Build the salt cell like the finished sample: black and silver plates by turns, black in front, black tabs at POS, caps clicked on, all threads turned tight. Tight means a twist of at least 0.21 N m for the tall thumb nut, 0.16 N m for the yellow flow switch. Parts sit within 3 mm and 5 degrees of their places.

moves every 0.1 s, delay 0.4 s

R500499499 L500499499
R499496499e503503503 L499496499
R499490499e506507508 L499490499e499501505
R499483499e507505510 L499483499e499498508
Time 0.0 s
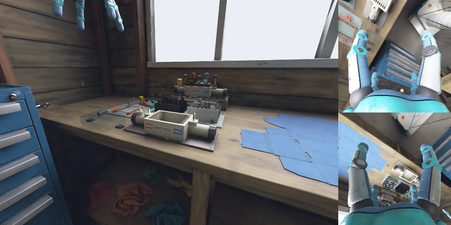C517 R543462302500600501420499560126t500427623i572500623m500572623r428500623e577424239 L455471349500600500580500441126t500573623i573500623m500427623r427500623e393434315 E536518

R500477500e505500510 L499478500e500491506
R500472500e501495509 L500472499e501486505
R500473499e499492507 L500472499e502485505
R499475499e499490505 L500475500e501485504
R499478499e500490505 L500478500e500484503
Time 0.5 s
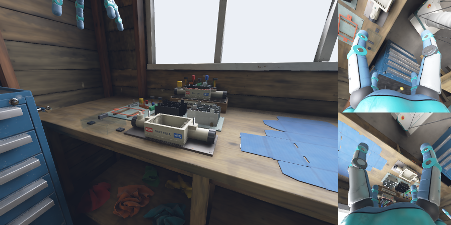C517 R543462302500600501420499560126t500427623i572500623m500572623r428500623e579430241 L455471349500600500581500441126t500573623i573500623m500427623r427500623e393438317 E536518

R500477499e499489505 L500477499e500484503
R500478499e499489504 L499477498e500485503
R499479500e499489504 L499479499e500486503
R499481500e500488503 L500481500e501486504
R499484500e502486501 L500483500e500487504
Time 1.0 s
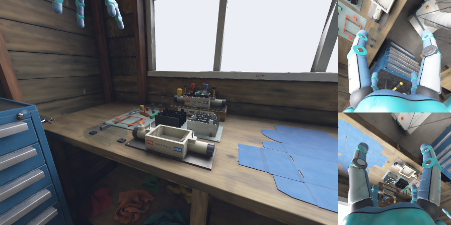C517 R543461302500600501420499560126t500427623i572500623m500572623r428500623e578438245 L455470349500600500581500441126t500573623i573500623m500427623r427500623e394442320 E536518

R500490499e502490500 L500490499e500495504
Le501501503
hold
hold
hold
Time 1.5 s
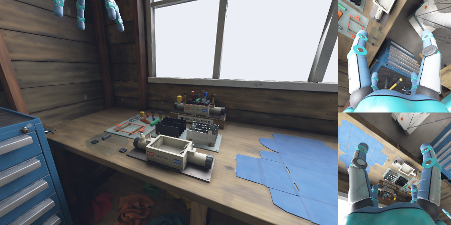C517 R543463302500600501420499560126t500427623i572500623m500572623r428500623e578442247 L455472350500600500581500441126t500573623i573500623m500427623r427500623e394446322 E536518

hold
B500500498
B502500493
B504500484
B505500475
B507499467
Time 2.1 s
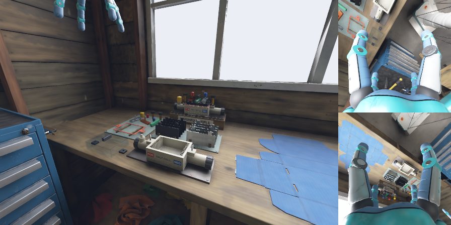C517 R543463302500600501420499560126t500427623i572500623m500572623r428500623e578442247 L455472349500600500581500441126t500573623i573500623m500427623r427500623e394446322 E536518

R500499499 L500498499 B509498462
L502499501 B511497456
B513496451
R501499499 B514494446
B516492445
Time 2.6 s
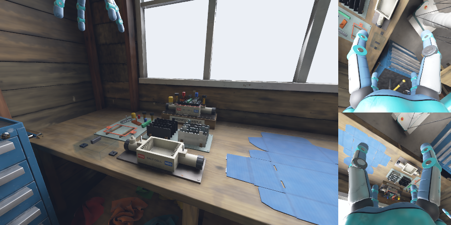C517 R543462302500600501420499560126t500427623i572500623m500572623r428500623e579442247 L455472349500600500581500441126t500573623i573500623m500427623r427500623e394446323 E536518

B517490445
B518488445
B520486443
B521484443
B522482440
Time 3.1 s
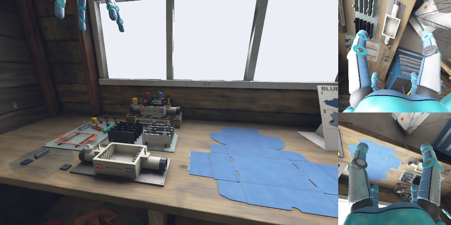C517 R543463302500600501420499560126t500427623i572500623m500572623r428500623e579442247 L455472350500600500581500441126t500573623i573500623m500427623r427500623e394446323 E536518

B523480437
B523478437
R501498500 L501499499 B522475438
B522473440
L500498499 B521471444
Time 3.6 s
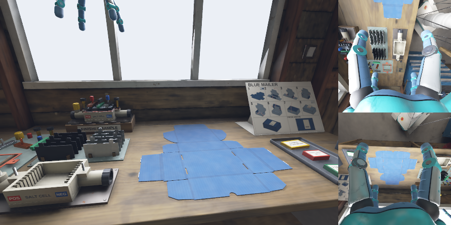C517 R543463302500600501420499560126t500427623i572500623m500572623r428500623e579442247 L455472350500600500581500441126t500573623i573500623m500427623r427500623e394446323 E536518

R500499499 B520469445
B519466448
B518464453
L500499499 B516462458
B514460464
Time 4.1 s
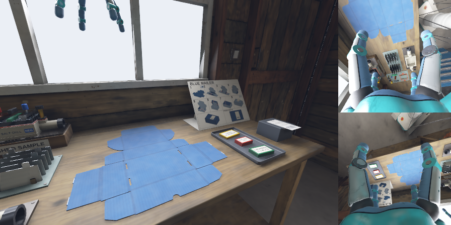C517 R544463302500600501420499560126t500427623i572500623m500572623r428500623e579442247 L455472350500600500581500441126t500573623i573500623m500427623r427500623e394446323 E536518

B512458470
B510456477
B508455483
B506453490
R498499499 L498498498 B504452497
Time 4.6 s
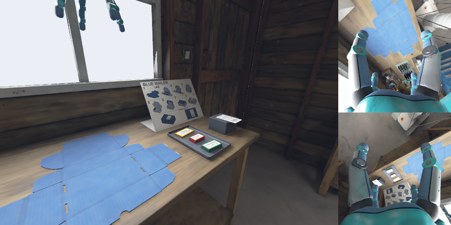C517 R544463302500600501420499560126t500427623i572500623m500572623r428500623e579442247 L455472350500600500581500441126t500573623i573500623m500427623r427500623e394446323 E536518

B501451505
R498498498 B498450513
hold
hold
hold
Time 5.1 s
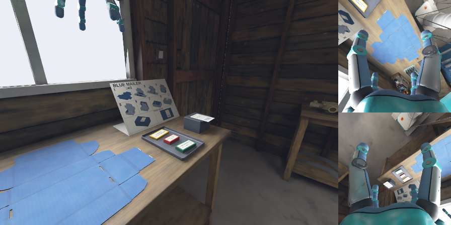C517 R544463302500600500420499560126t500427623i572500623m500572623r428500623e579442246 L455472349500600500581500441126t500573623i573500623m500427623r427500623e394446322 E536518

hold
hold
hold
hold
hold
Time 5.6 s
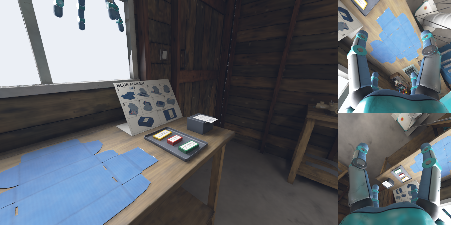C517 R543462302500600501420499560126t500427623i572500623m500572623r428500623e579442247 L455471349500600500581500441126t500573623i573500623m500427623r427500623e394446322 E536518

L499499499
B500500500
B497500499
B487500493
B476500489
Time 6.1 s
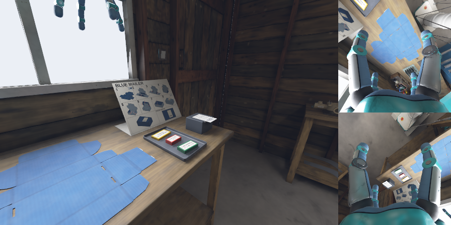C517 R543463302500600501420499560126t500427623i572500623m500572623r428500623e579442247 L455472349500600500581500441126t500573623i573500623m500427623r427500623e394446322 E536518

B468501483
B460502478
L501499500 B452502475
B445502474
B440502473
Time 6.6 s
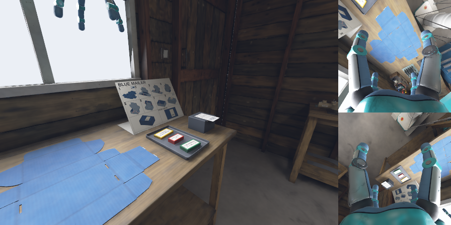C517 R543463302499600500420499560126t500427623i572500623m500572623r428500623e578442246 L455472349500600500581500441126t500573623i573500623m500427623r427500623e393446321 E536518

B436502472
R499498498 B434502471
B431502470
B431502470
B433502470
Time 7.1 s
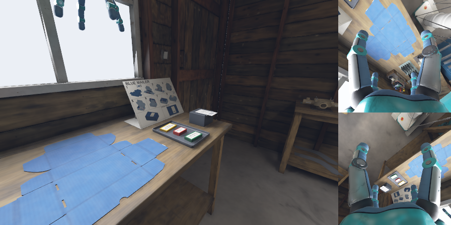C517 R543463302499600500420499560126t500427623i572500623m500572623r428500623e579442246 L455472349500600500581500441126t500573623i573500623m500427623r427500623e394446322 E536518

B436501470
B441501471
B447501471
B453501473
B461501475
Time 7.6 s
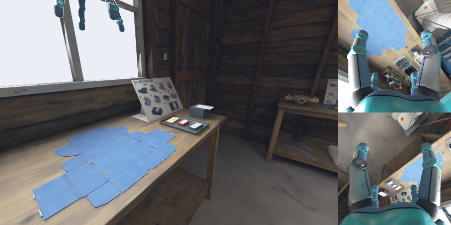C517 R543462302500600501420499560126t500427623i572500623m500572623r428500623e577442244 L455472349500600500581500441126t500573623i573500623m500427623r427500623e393446320 E536518

B470501477
B480500480
B490500485
R501500502
R500500502 L500499501
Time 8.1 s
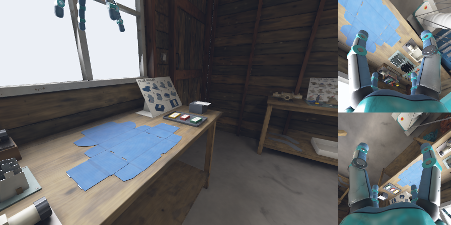C517 R543462302500600501420499560126t500427623i572500623m500572623r428500623e579442245 L455472349500600500581500441126t500573623i573500623m500427623r427500623e394446322 E536518

hold
hold
hold
hold
hold
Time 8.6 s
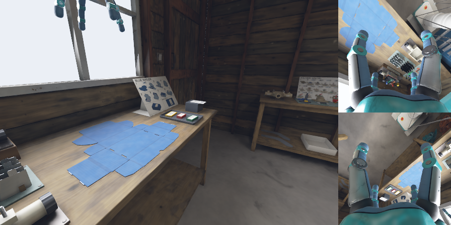C517 R543463302499600500420499560126t500427623i572500623m500572623r428500623e579442246 L455472349500600500581500441126t500573623i573500623m500427623r427500623e394446322 E536518

hold
hold
B500500501
B500500507
B499500518
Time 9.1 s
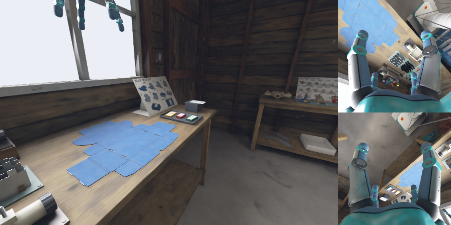C517 R543463302500600500420499560126t500427623i572500623m500572623r428500623e579442247 L455472349500600500581500441126t500573623i573500623m500427623r427500623e394446322 E536518

B499500532
L496498497 B499501542
R498498499 B498502551
B498504560
R499499501 B498505567
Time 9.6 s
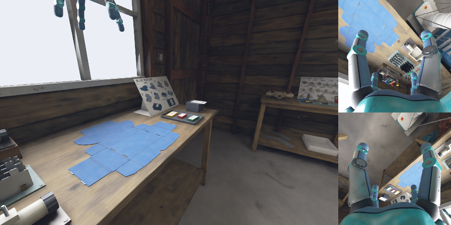C517 R543463302499600500420499560126t500427623i572500623m500572623r428500623e578442248 L455472349500600500581500441126t500573623i573500623m500427623r427500623e392446321 E536518

L499499500 B498507572
B498509575
B498512578
L500499500 B498514578
B498516579
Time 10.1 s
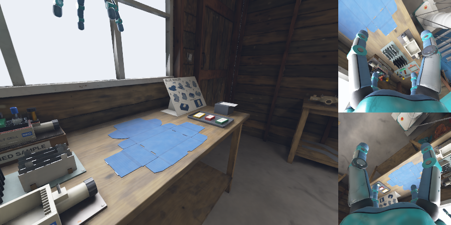C517 R543463302500600500420499560126t500427623i572500623m500572623r428500623e578442247 L455472349500600500581500441126t500573623i573500623m500427623r427500623e394446322 E536518

R499499499 B498519576
B499521573
R500499500 B501523570
B503525560
B504528542
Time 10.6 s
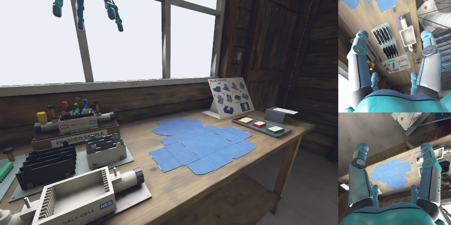C517 R543463302500600501420499560126t500427623i572500623m500572623r428500623e578442249 L455472349500600500581500441126t500573623i573500623m500427623r427500623e391446319 E536518

B503529526
B502530517
R500498498 L500498499 B501531513
R498498497 L498498499
hold
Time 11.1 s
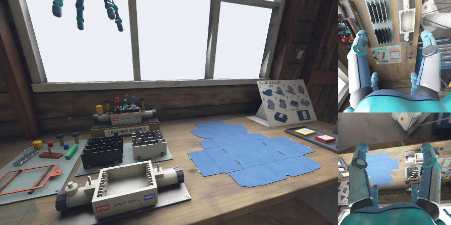C517 R543463302500600500420500560126t500427623i572500623m500572623r428500623e579442247 L455472349500600500581500441126t500573623i573500623m500427623r427500623e394446322 E536518

hold
hold
hold
B500500500 E501501
E515509
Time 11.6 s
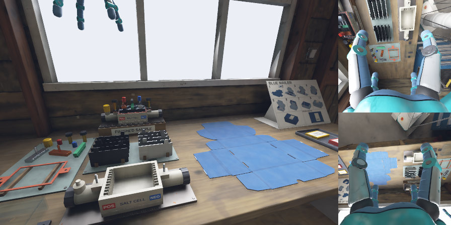C517 R543463302500600501420499560126t500427623i572500623m500572623r428500623e579442247 L455471349500600500581500441126t500573623i573500623m500427623r427500623e394446322 E536518

E539524
E560536
E563538
E544527
hold
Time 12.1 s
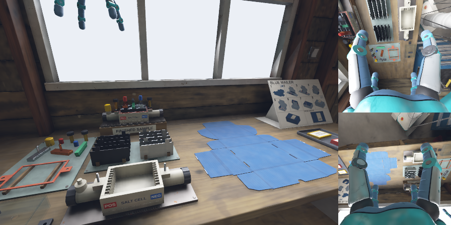C518 R545462301500600501422499563126t500427623i572500623m500572623r428500623e579441244 L459471351500600500579500438126t500573623i573500623m500427623r427500623e397446325 E538519

hold
hold
hold
hold
hold
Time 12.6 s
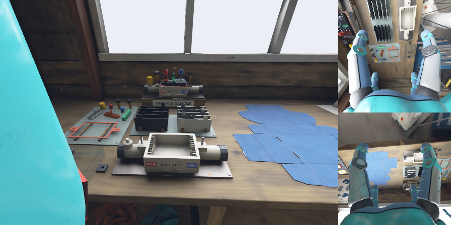C527 R561459288500600501439499579126t500427623i572500623m500572623r428500623e580438225 L489468358500600500562500421126t500573623i573500623m500427623r427500623e423443348 E552528

hold
Li504500498r496500498
Li511500494r489500494
Li516500491r484500491
Li519500488r481500488
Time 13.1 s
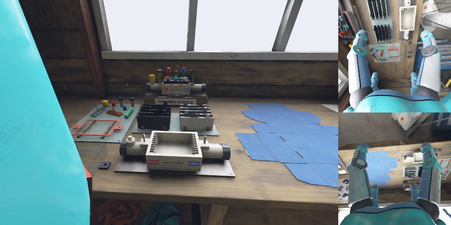C527 R562459288500600501440499580126t500427623i572500623m500572623r428500623e580438225 L490468358500600500561500421126t500573623i573500623m500427623r427500623e424443349 E553528

hold
Li508500494r492500494
hold
hold
L499494499
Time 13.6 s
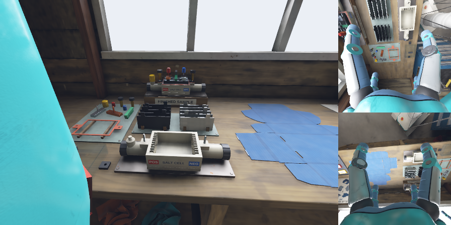C527 R562459288500600501440499580126t500427623i572500623m500572623r428500623e580438225 L490468358500600500561500421126t500573623i588500615m500427623r412500615e424443349 E553528

L499489499
L499487499
L498489500500499500500
L496497501500497500500
L493507501500495500500t500496500m500504500
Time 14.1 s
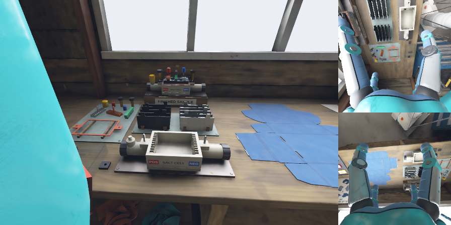C527 R562459288500600501440499580126t500427623i572500623m500572623r428500623e580438225 L490467358500600500561500421126t500573623i596500609m500427623r404500609e424443348 E553528

L489520502500493500500t500488500m500512500
L486530502500490500500t500488500m500512500
L484536503500488500500t500490500m500511500
L483540504500487500500t500493500m500511500
L482542504500487500500t500495500m500511500
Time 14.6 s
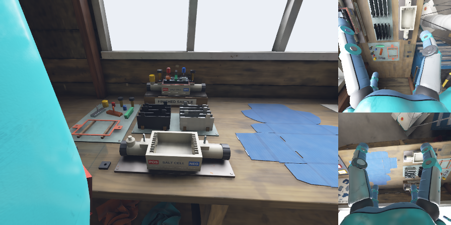C527 R562459288500600501440499580126t500427623i572500623m500572623r428500623e580438225 L488466358500600500565500424126t500570623i596500609m500430623r404500609e423442348 E553528

L481542503500487500500t500495500m500511500
L481542503500487499500t500494500m500511499
L482543504500486499500t500493499m500511495
L482542504500486500500t500492500m500512492
L482542504500487500500t500492499m500513489
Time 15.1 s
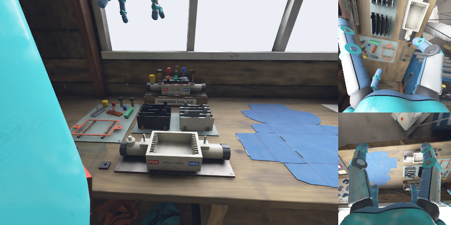C527 R562459288500600501440499580126t500427623i572500623m500572623r428500623e580438225 L478490361500600500582500443091t500554624i596500609m500450623r404500609e409445341 E553528

L482542504500487500500t500492497m500511492
L482542504500487500500t500492494m500504495
L482542504500487500500t500490492m500503499
L482542504500486500500t500488491
L482542504501486500500t500490497m500508497
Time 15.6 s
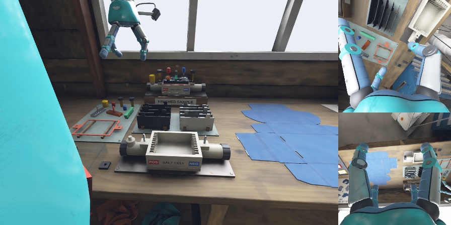C527 R562459288500600501440499580126t500427623i572500623m500572623r428500623e580438225 L469512363500600500593500463063t500544623i596500609m500468614r404500609e403445337 E553528

L482542504501487500500t500503502m500501500
L482541504500487500500t500502500
L483540504500487500500t500500496
L484536503501489500500t500496496
L486531502501490500500t500495498i499500501m500507497r501500501
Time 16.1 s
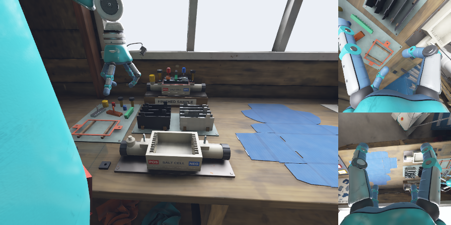C527 R562459288500600501440499580126t500427623i572500623m500572623r428500623e580438225 L460536365500600500599500488040t500528614i596500609m500475610r404500609e403446337 E553528

L489524502500492500500t500499500i500500499m500499500r500500499
L492518502500494500500t500497498i499500500m500504498r501500500
L495511501500496500500t500501500i501500499m500496501r499500499
L497506501i502500498m500497501r498500498
L498502500500499500500t500501501i502500498r498500498
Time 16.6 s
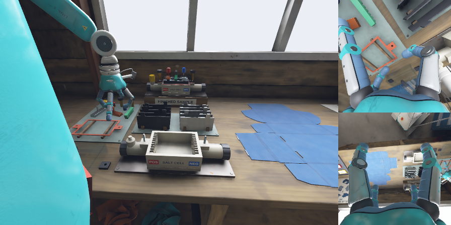C527 R562459288500600501440499580126t500427623i572500623m500572623r428500623e580438225 L451556367500600500600500510038t500527611i596500609m500476610r404500609e406452342 E553528

Li503500497r497500497
hold
Li503500497r497500497
hold
hold
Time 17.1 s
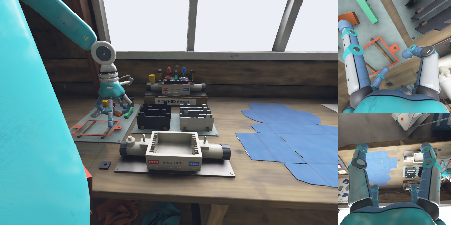C527 R562459288500600501440499580126t500427623i572500623m500572623r428500623e580438225 L449561368500600500599500515042t500528611i593500612m500473611r407500612e407454343 E553528

hold
Lr495500495
L499498499
hold
Lr497500497
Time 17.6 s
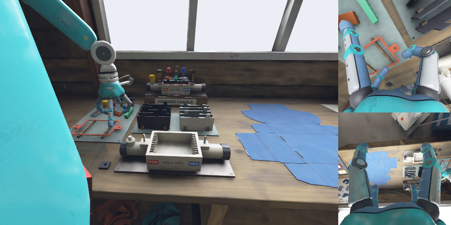C527 R562459288500600501440499580126t500427623i572500623m500572623r428500623e580438225 L449561368500600500599500515042t500528611i592500612m500472611r408500612e407454343 E553528

Lr497500497
hold
L500500500
L499505500
L498512500501500500500
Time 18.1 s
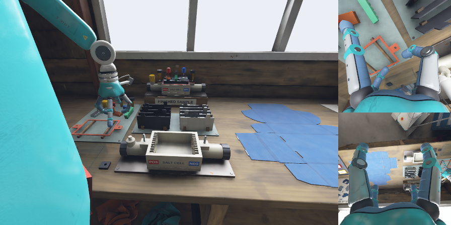C527 R562459288500600501440499580126t500427623i572500623m500572623r428500623e580438225 L449561368500600500599500515042t500528611i592500612m500472611r407500612e407454343 E553528

L497520500
L498526500
L499524500
L499519500
L499514499
